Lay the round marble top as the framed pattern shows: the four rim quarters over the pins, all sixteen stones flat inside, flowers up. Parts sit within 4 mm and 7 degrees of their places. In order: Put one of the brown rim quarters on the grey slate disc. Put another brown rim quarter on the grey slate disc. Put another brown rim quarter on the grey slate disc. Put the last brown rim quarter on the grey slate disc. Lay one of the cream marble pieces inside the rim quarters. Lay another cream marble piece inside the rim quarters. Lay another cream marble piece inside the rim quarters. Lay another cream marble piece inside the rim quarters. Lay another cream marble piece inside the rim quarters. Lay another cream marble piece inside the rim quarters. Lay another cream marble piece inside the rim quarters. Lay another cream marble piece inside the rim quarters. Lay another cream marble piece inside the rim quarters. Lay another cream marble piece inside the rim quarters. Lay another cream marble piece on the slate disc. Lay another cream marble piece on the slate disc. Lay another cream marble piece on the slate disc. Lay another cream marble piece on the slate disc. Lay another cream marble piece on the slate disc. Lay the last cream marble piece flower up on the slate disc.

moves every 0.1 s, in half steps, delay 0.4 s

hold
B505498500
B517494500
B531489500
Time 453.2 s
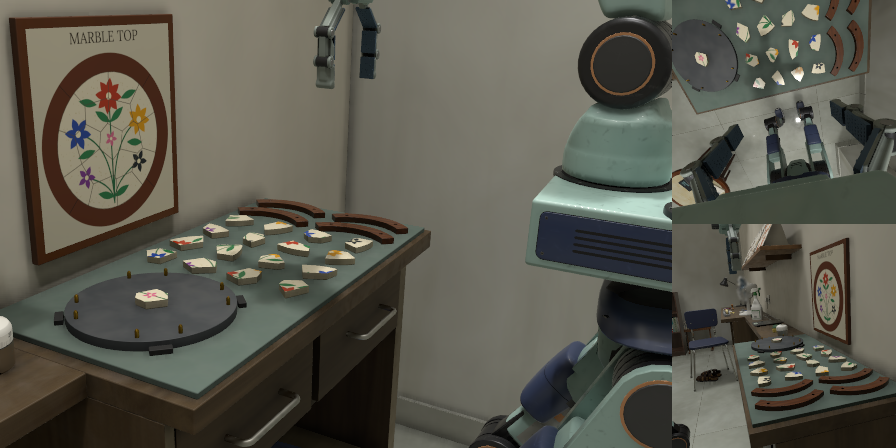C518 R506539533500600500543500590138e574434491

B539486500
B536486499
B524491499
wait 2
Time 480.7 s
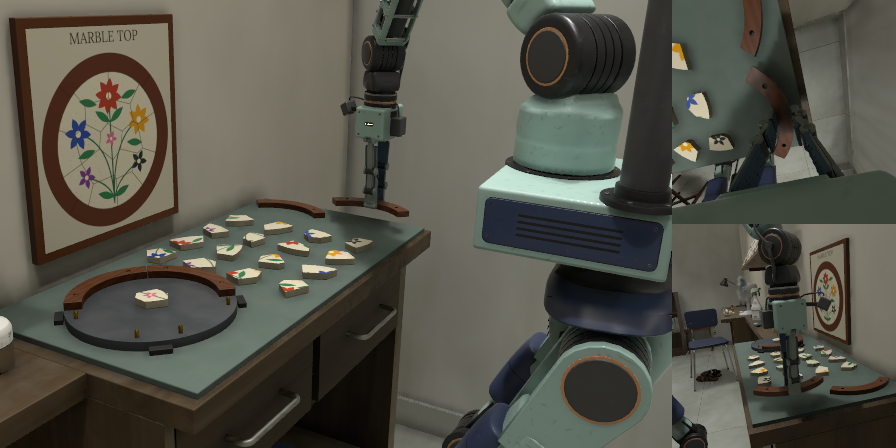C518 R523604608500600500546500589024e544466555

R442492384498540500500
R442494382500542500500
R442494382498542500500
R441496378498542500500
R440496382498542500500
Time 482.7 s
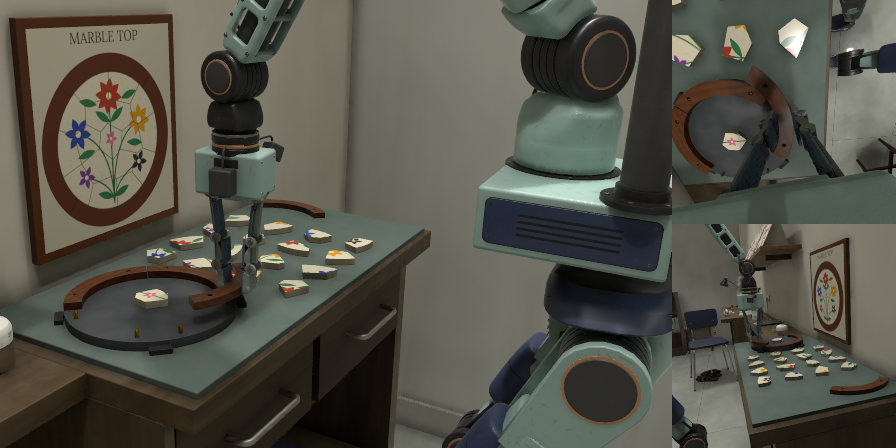C518 R468603492501600500594499466024e515462469

hold
R500498500500500502500
hold
R500500500
hold
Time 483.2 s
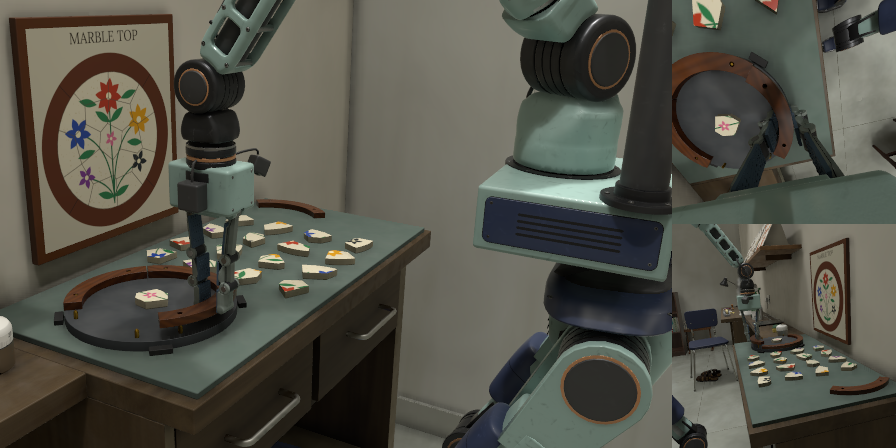C518 R463605482501600500589499454024e514466462

R500504502
R499508504
R499510504
R502510502
R502510500
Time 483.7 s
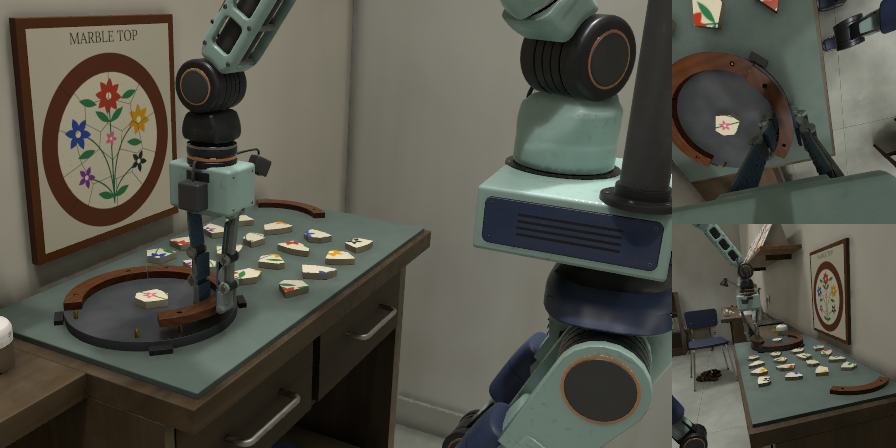C518 R463605482500600500589500454024e515466462

R500510500
R500510500
R500510500
hold
R498502500500500500510
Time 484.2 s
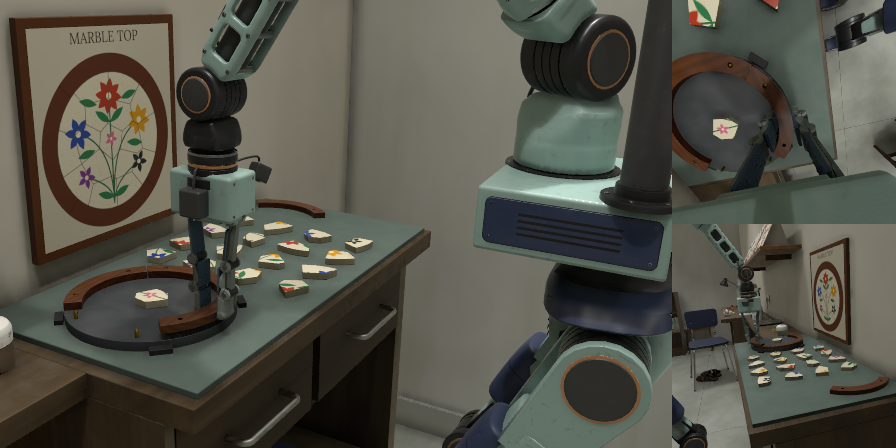C518 R463607482500600500589500454024e513467463

R500502500500500500509
hold
R500500498
hold
hold
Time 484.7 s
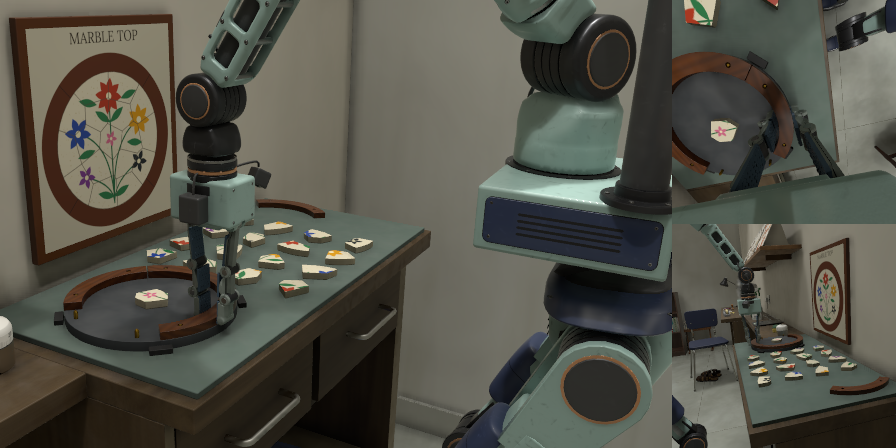C518 R463609482500600500589500454028e512468463

hold
R500490500
R500482500
R500480500
R501482504
R503486523500494500500
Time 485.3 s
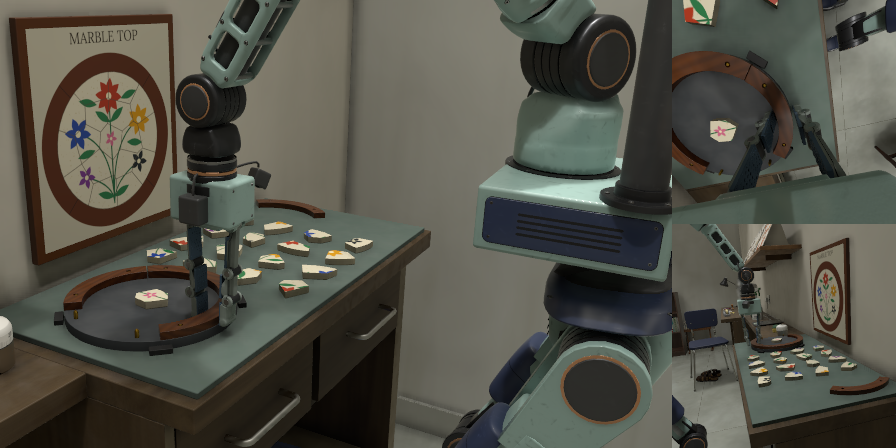C518 R463609482500600500589500454033e512468463

R507490544500486500505
R510492573500478500500
R514490593500474500500
R516490611500468500500
R520490622502464498500
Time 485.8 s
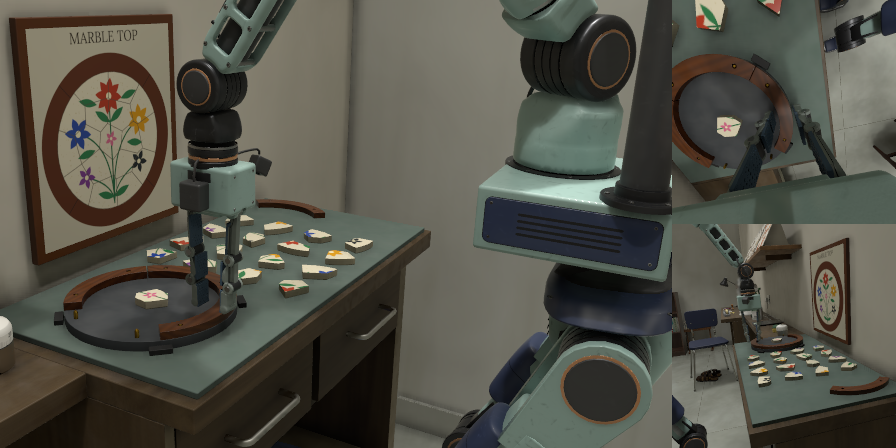C518 R463605484500600500590500456033e514465464

R519490626502464498500
R520492624500464500500
R520494624500464500500
R520496624500462500500
R519496626502462500500
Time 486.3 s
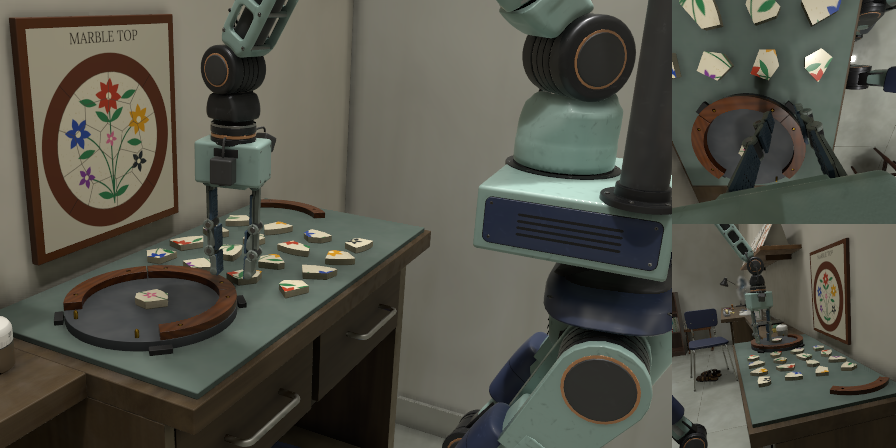C518 R467602510500600500598500481038e512461482

R519498626502464500500
R520500624500464500500
R520502624500464500500
R520502624502464500500
R519502626502462500500
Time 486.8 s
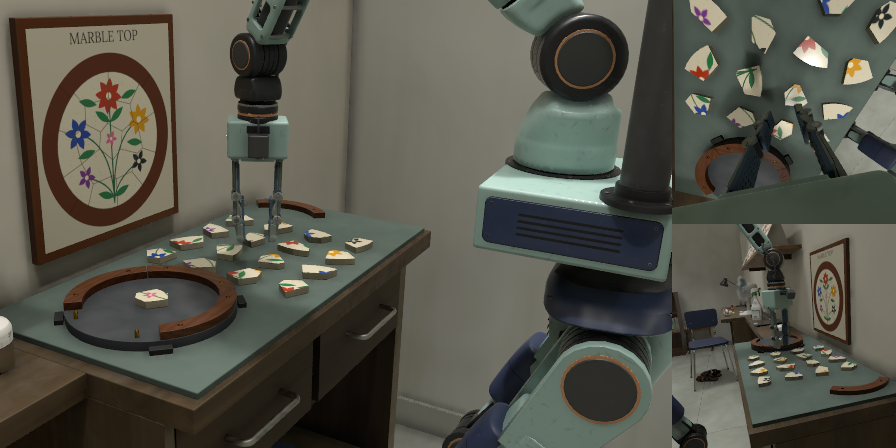C518 R472600547500600500598500520038e513462511

R519506626502462500500
R521508627502464500500
R520510624502464500500e515552575
R520510622502464500500e516558573
R517512618502466500500
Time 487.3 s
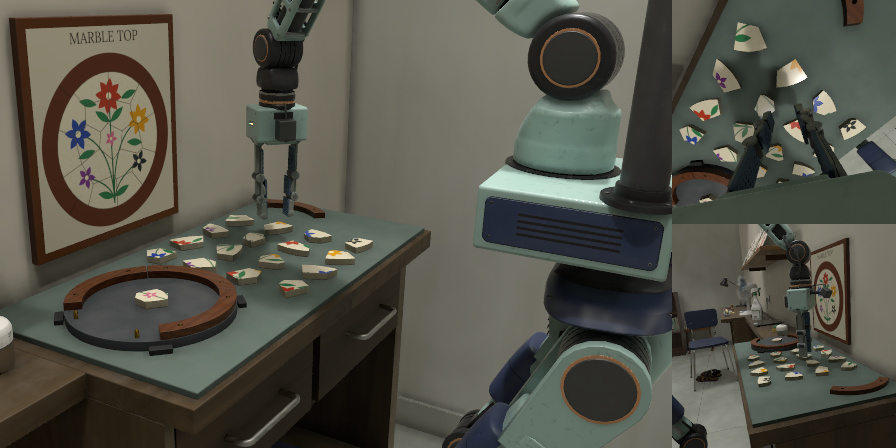C518 R476601577500600500587500549038e515468530

R517510608502468500500
R513510586502474502500
R511508568502480502500
R507506544502488500500
R503504525502494500500
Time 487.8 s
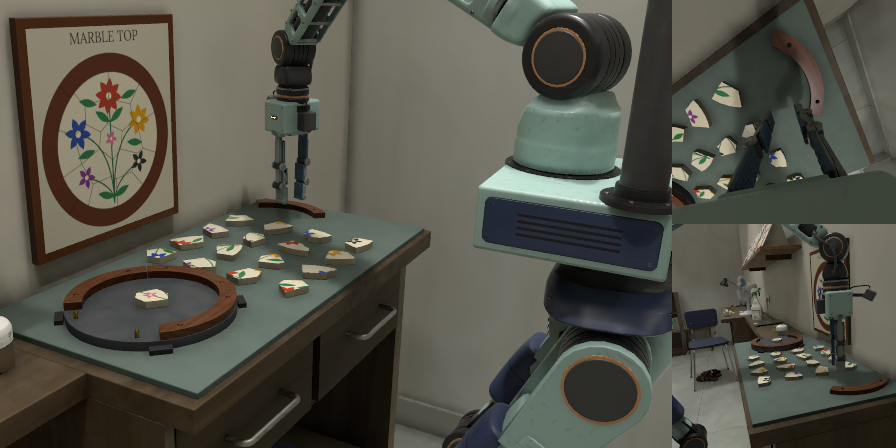C518 R481604611500600500566500575038e520483551

R500502508
hold
R500500500500500500500
hold
hold
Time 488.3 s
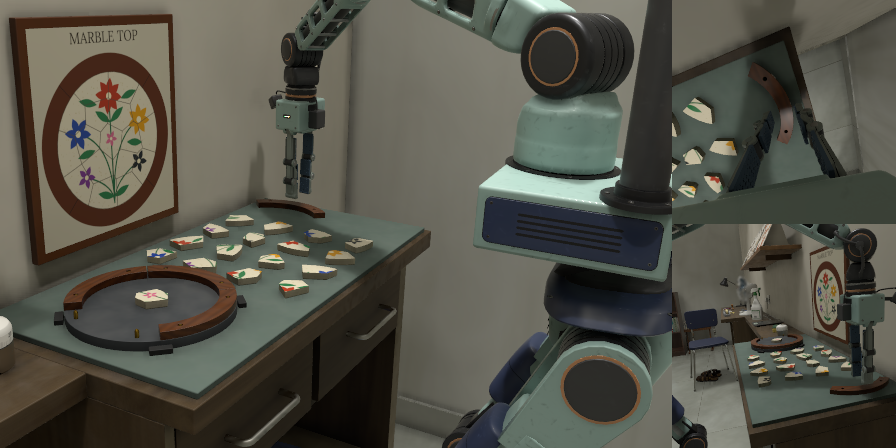C518 R484606627500600500552501585038e524495560

R500516500
R498532502
R498536502500498500500
R498526502
R500516500
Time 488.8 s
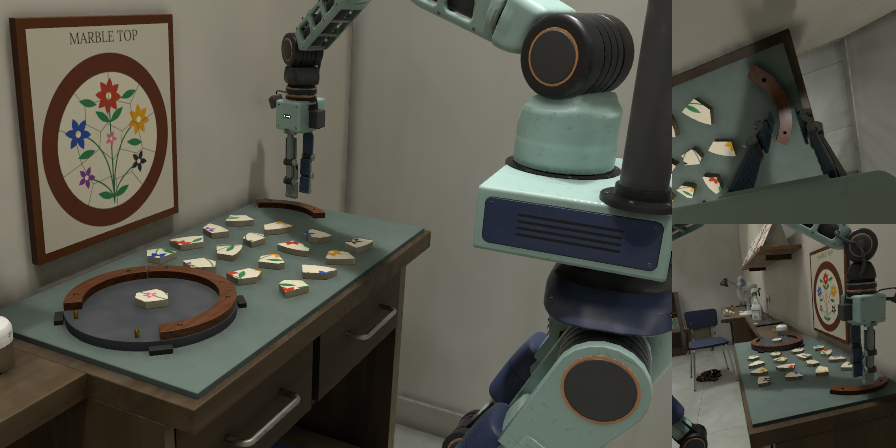C518 R484606628500600500552500585038e524495561

R500508500
hold
hold
R500500500500500500479
hold
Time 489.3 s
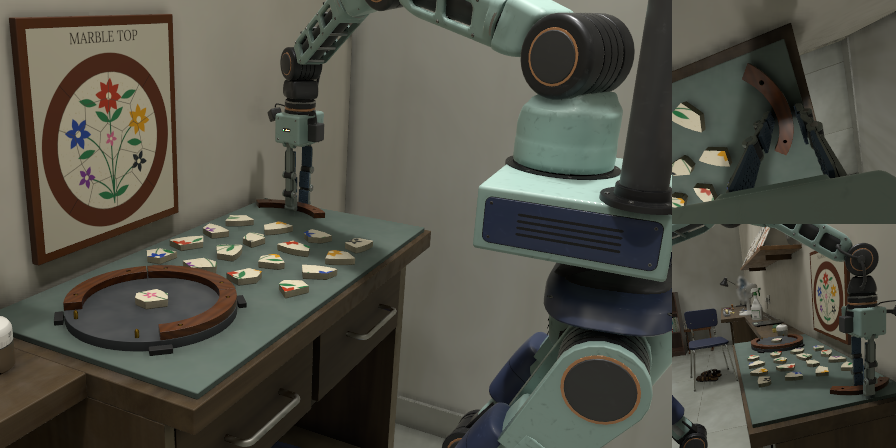C518 R484613628500600500551500586038e524500562

hold
hold
hold
hold
R500498500
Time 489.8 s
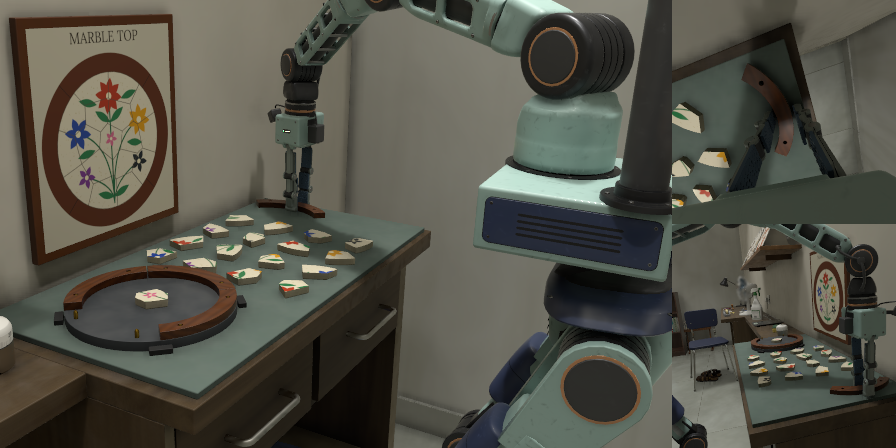C518 R484613628500600500551500586029e524500562

R500488500500500500490
R500476500
R500466500
R500464500
R500472500
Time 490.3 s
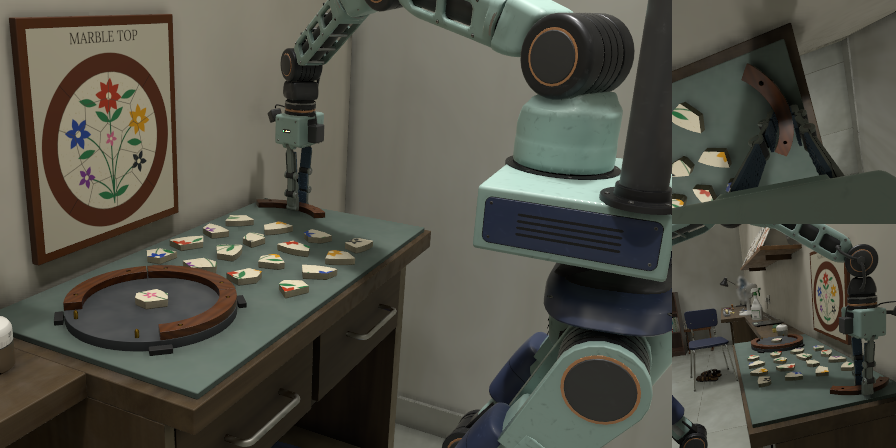C518 R484613628500600500551500586024e524500562

R500482500
hold
hold
hold
R492498480500488500500
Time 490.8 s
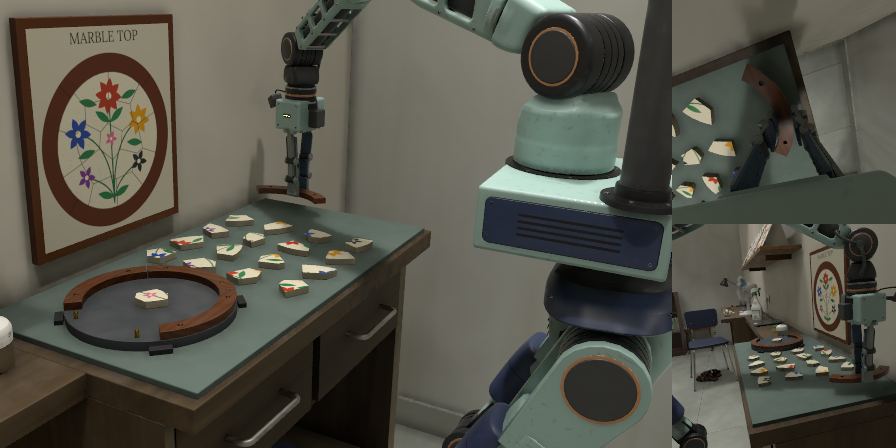C518 R484605628499600500551500586024e524495561

R483494456500474500500
R472492427500460500500
R466492407500448500500
R459492392500438498500
R453492380500432498500
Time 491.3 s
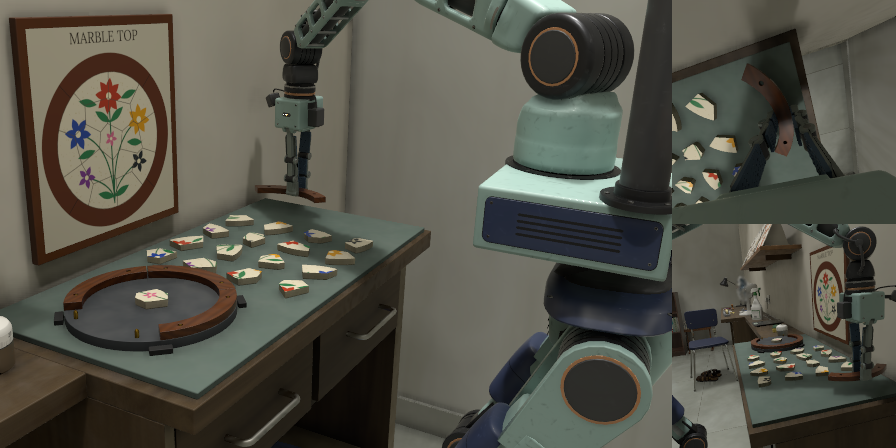C518 R483604625499600500546501589024e524493560

R452492376500430498500
R454494376498428500500
R452494376498428500500
R453496380498430500500
R453496378498430498500
